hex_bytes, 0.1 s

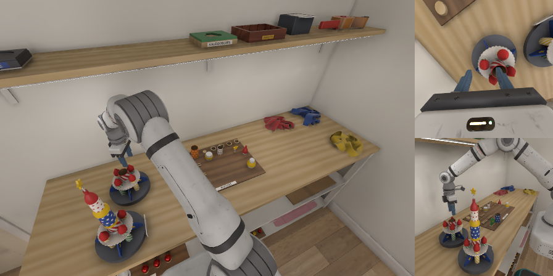R -379 623 555, 0 100 0, -1 0 -100, 55. Camera 1586, 0 66 75, 100 0 0

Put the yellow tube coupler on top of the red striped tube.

91278D8348008157EA743
